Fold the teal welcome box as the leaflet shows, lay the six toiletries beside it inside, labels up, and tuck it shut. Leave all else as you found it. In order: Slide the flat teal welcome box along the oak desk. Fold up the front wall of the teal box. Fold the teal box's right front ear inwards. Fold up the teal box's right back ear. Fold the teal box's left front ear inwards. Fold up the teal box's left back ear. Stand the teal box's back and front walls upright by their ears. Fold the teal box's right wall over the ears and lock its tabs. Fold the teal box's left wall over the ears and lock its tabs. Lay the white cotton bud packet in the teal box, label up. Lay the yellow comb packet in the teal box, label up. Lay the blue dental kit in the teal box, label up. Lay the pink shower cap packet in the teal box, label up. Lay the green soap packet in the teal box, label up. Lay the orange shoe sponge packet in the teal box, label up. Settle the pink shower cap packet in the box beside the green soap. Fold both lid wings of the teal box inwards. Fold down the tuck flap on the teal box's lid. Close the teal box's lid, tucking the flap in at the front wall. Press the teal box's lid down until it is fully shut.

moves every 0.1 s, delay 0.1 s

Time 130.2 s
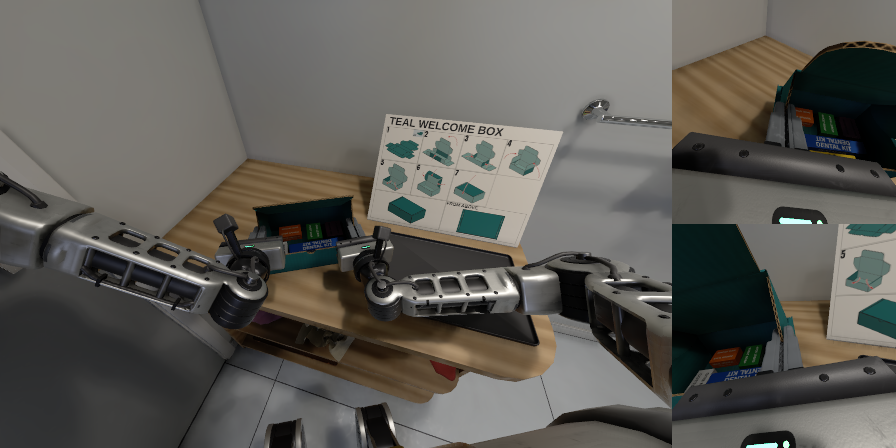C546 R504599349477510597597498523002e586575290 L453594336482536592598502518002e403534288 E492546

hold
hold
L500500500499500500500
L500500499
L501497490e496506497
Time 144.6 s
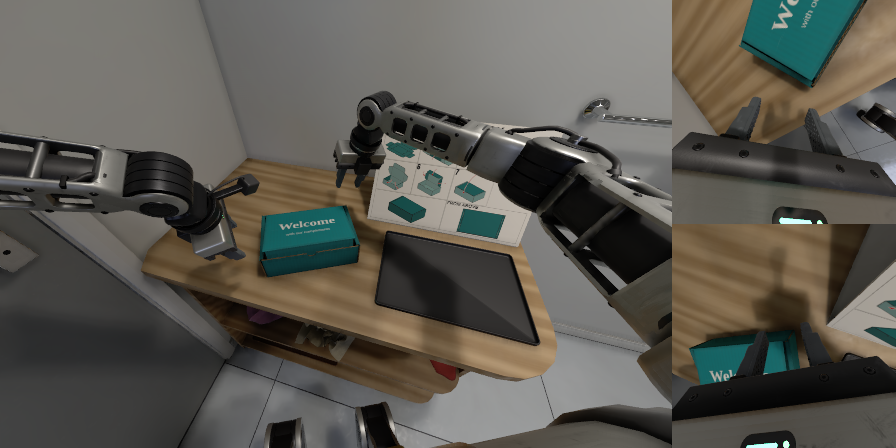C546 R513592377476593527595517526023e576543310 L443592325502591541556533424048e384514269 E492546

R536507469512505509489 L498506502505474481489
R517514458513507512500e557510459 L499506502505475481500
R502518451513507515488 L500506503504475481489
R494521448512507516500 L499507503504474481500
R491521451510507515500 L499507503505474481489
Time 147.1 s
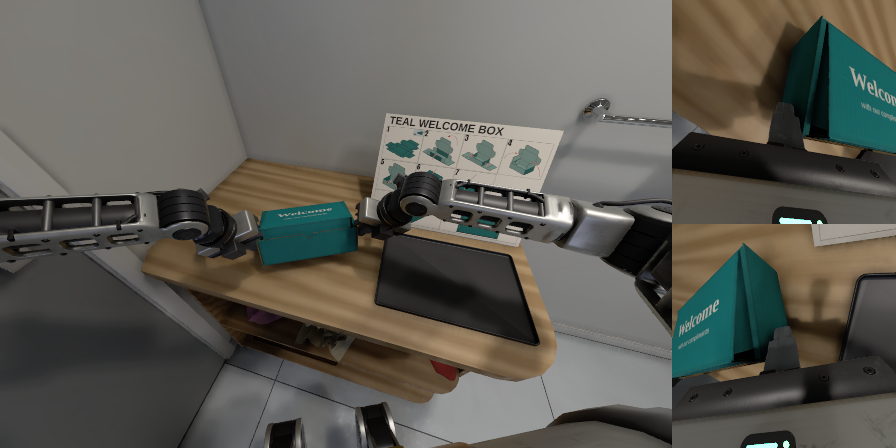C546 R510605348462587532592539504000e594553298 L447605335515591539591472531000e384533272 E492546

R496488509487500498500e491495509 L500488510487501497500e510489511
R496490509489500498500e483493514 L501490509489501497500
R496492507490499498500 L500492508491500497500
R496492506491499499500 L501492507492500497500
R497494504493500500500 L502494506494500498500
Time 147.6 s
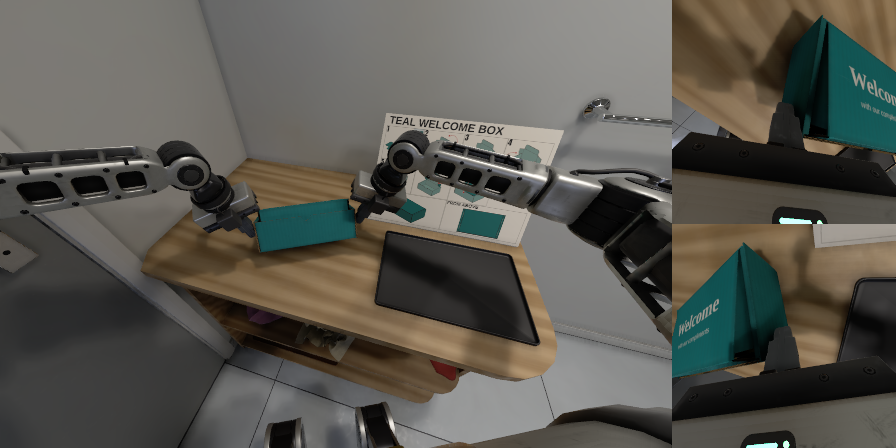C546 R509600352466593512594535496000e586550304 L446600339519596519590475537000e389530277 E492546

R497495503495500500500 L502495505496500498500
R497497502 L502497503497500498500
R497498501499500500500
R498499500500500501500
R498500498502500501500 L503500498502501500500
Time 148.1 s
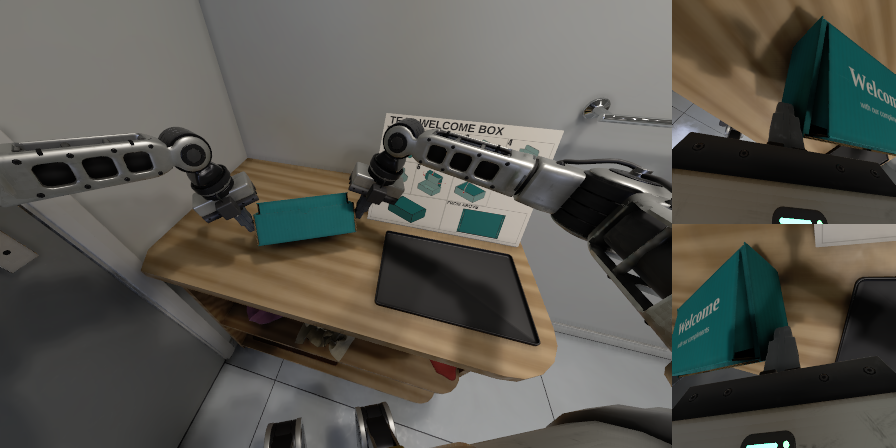C546 R508599354468594507594533494000e583549306 L446598341521597512589476539000e391530279 E492546

R498502496504500502500 L503502496505501500500
R499504494506500502500 L503504495507500500500
R500507492509500502500 L504507492509500501500
R500509489512499503500 L504509490512500502500
R500511488514499504500 L504511489514500502500
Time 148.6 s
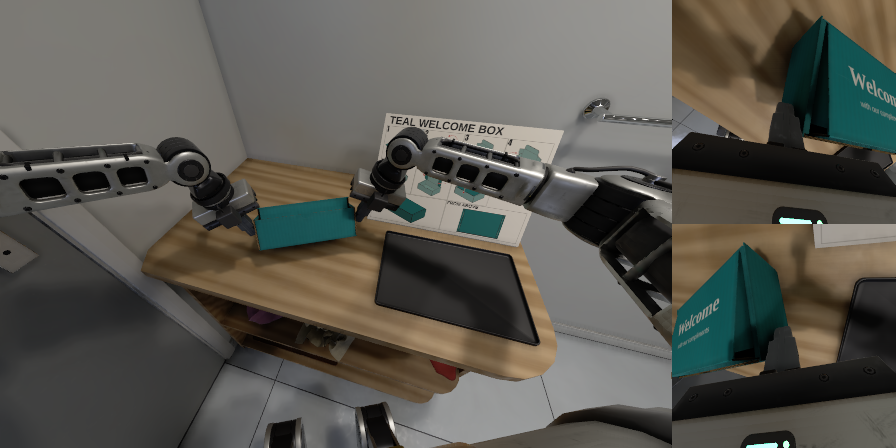C546 R509602350465591520593536499000e590551301 L447601338517595527590474534000e387530275 E492546

R500512488515500504500 L504512488515501502500e491503491
R500513489516500504500 L504513489516501503500
R500514490516500504500 L504513490516500502500
R500514491515499504500 L504514491515500502500
R500513492513499504500 L504513492514501502500
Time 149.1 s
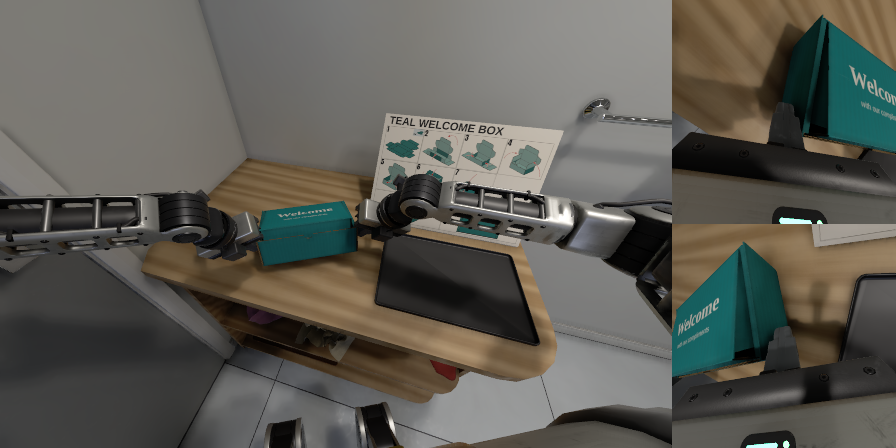C546 R510609346460581543591540509000e598557292 L448608333512586550592471527000e383536270 E492546

R499511493512500504500 L503511494512501501500
R499510494510500503500 L503510495510501501500
R499507496508499502500 L503507497508500501500
R498505497506499502500 L503505498506500500500
L503502499504501500500
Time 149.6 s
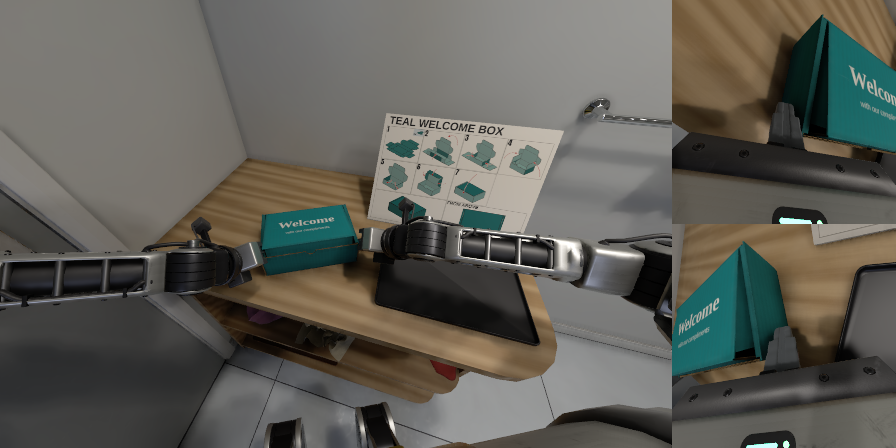C546 R511614343456569558589541518000e601563286 L448614330509574567593470521000e382545268 E492546

R499502498501499501500 L501502498
R504502500 L497502498
R509499501 L491499496
R513484502e511483498 L487483497e489485488
R514466503 L486467497e487474487
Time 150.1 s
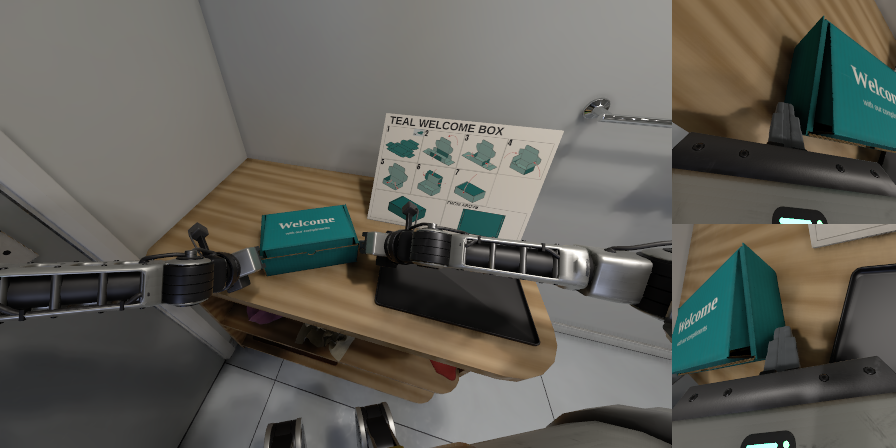C546 R513613343455568559589542519000e604560284 L446613329510573567593469520000e379543264 E492546

R515458503 L486459497
R513460503 L487460498
R507475502 L492475499
hold
hold
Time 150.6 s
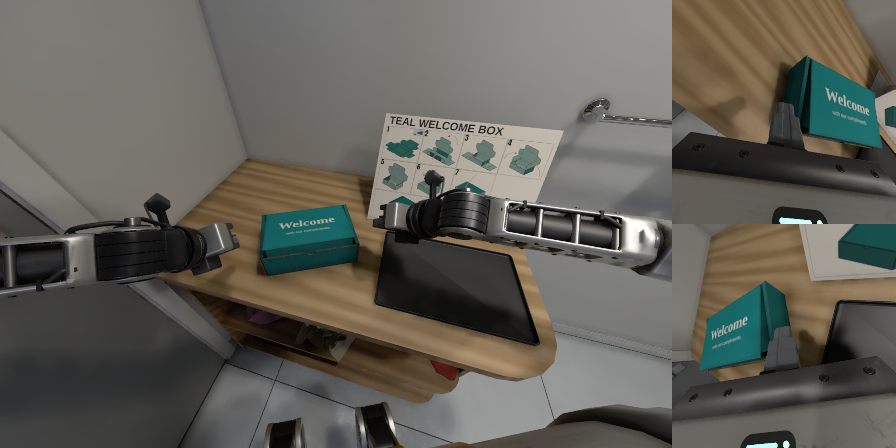C546 R519596344455568559589542519000e609551283 L440596328510573567593469520000e374533257 E492546

L500500500
R496500500500500499500
R478500502496499492500
R458499504493498484500
R448497504492498480500e434500557
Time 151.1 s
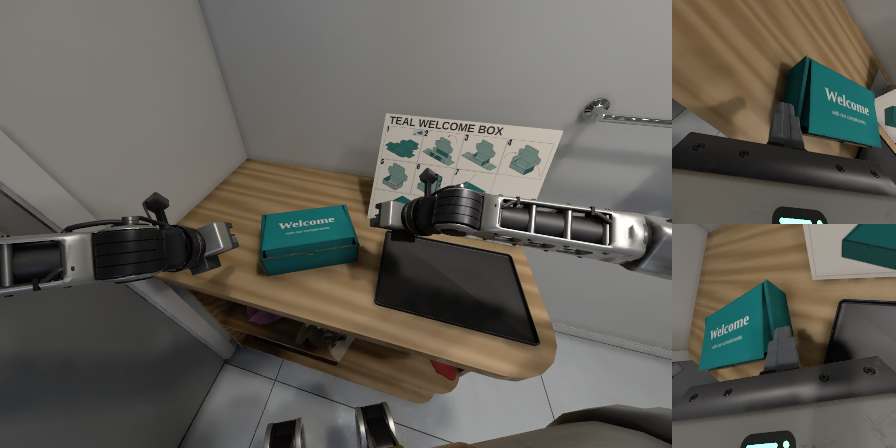C546 R509596345463575554593532519000e598554294 L440595328510573567593469520000e374533257 E492546

R448497503492498479500
R450497502492497479500
R454499500492497481500
R470507497495498488500
R487515495498499495500
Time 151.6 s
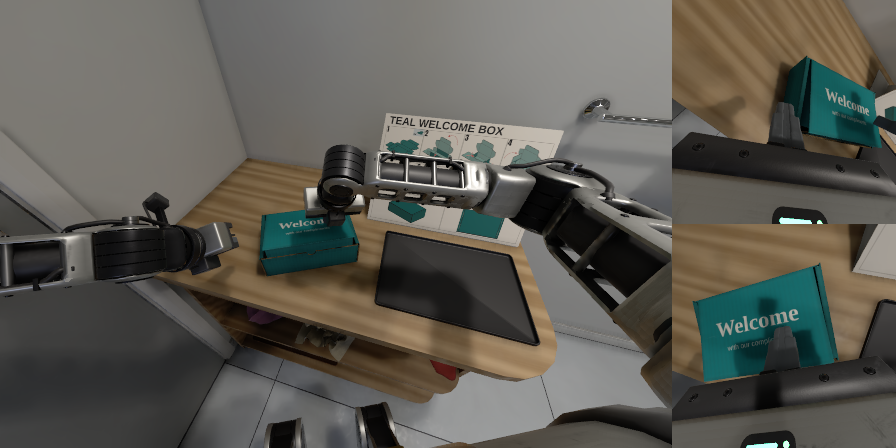C546 R486595346489590542598502520000e562550312 L440596328510573567593469520000e375533257 E492546

R498517495
R500514497500500500500
R500510498
R500509499
R500508499
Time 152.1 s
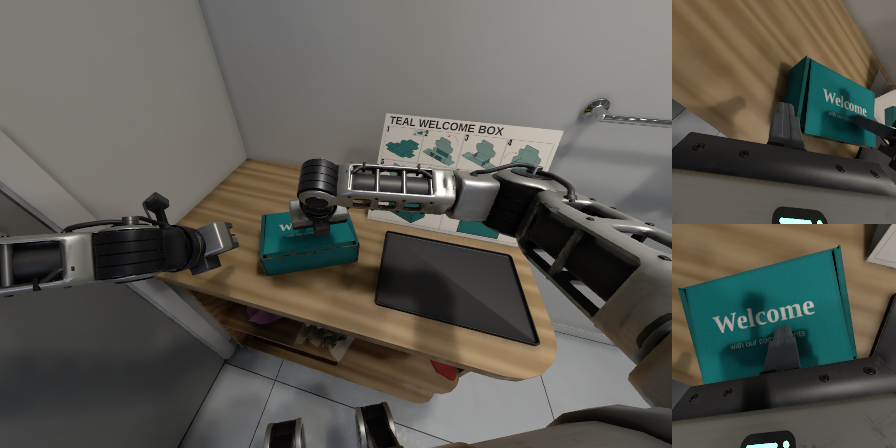C546 R484603344491590542598500521000e560553312 L440596328510573567593469520000e374533257 E492546

R500507499
R500505499
hold
hold
hold
R501487500e501490503 L496486500500500500528
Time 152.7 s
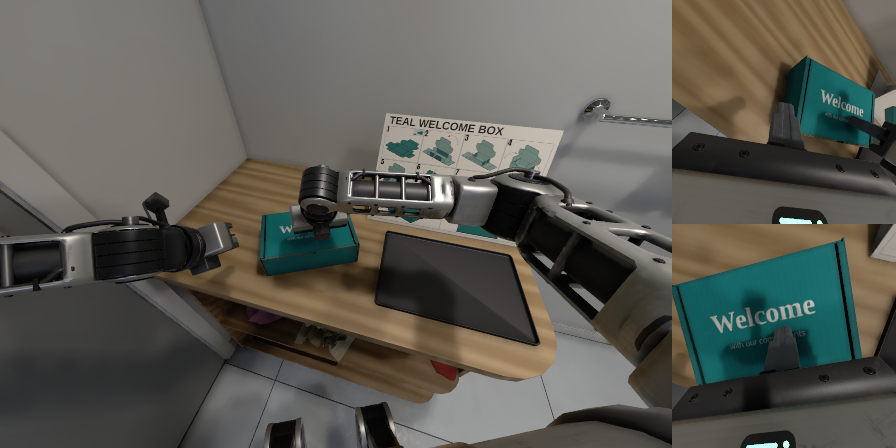C546 R484605344491590542598500521000e561554311 L440596328510573567593469520000e374533257 E492546

R505473500499500500525 L492472499500500500540
R519467501 L493471498500500500540
R535470501500500500540 L495476499500500500540
R545473502500500500540 L496480500500500500531
R549475502500500500540 L496482499500500500531
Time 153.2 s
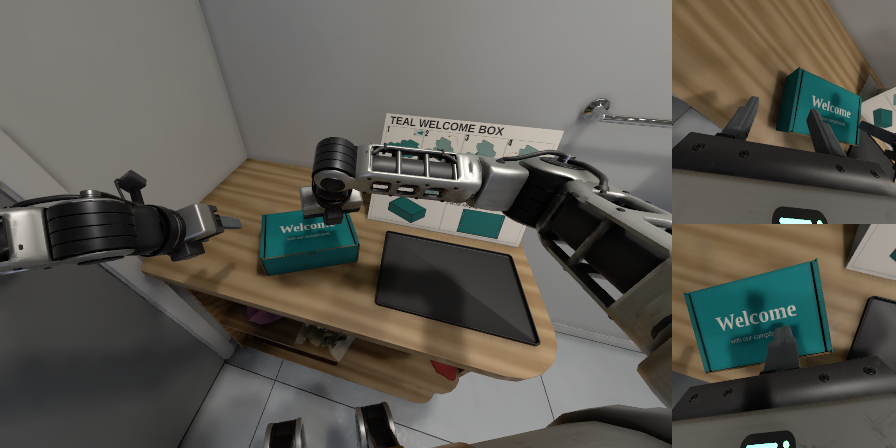C546 R495591344491591541598500521015e574546310 L437583327510573568593469520082e372528251 E492546

R550476501500500500540e546484483 L496483499
R550475501500500500540 L496484500
R549475502500500500540 L498490500
R546478502499500499530
R528487501
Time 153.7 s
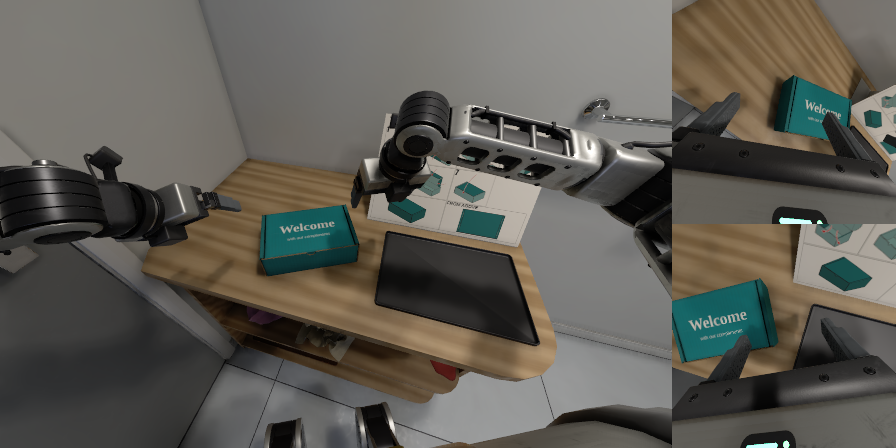C546 R523577346491590542598500521110e597539299 L435576327510573568593469519110e371526249 E492546

R509496500
hold
hold
hold
hold
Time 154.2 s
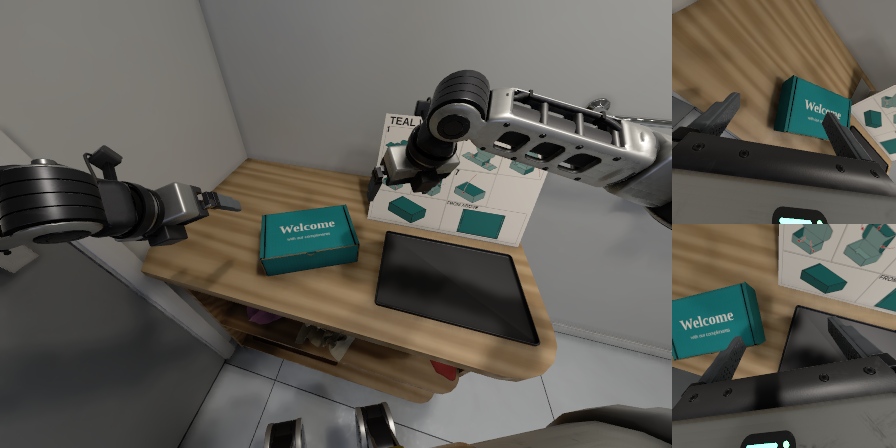C546 R528575346492591541598500521110e598538298 L435576327510573568593469520110e371526249 E492546

hold
hold
hold
hold
hold
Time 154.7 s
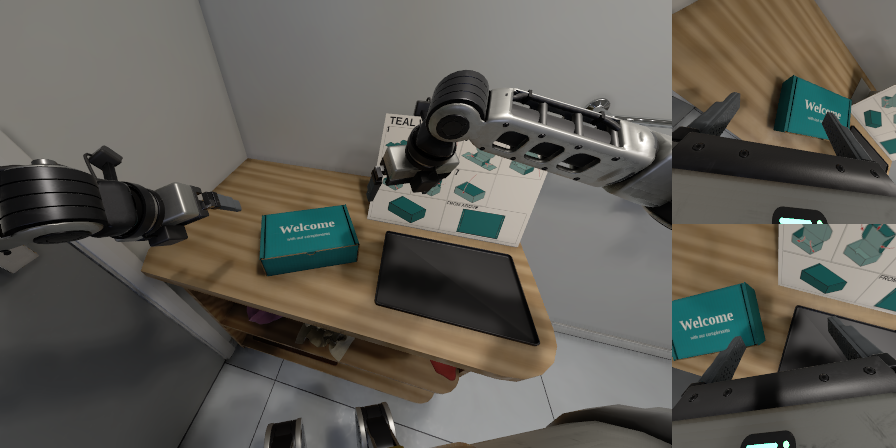C546 R528575346492591541598500521110e598538298 L435576327510573568593469520110e371526249 E492546

done
